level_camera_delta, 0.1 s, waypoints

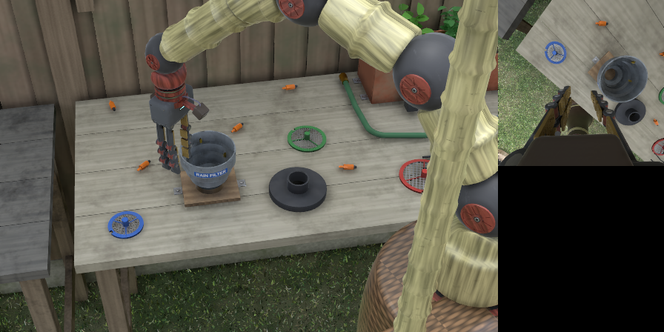R -166 1108 1215, 2 100 0, 55 -1 83, 43. Camera 1316, 0 68 73, 100 1 0

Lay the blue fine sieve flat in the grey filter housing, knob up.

R419538493500502501500
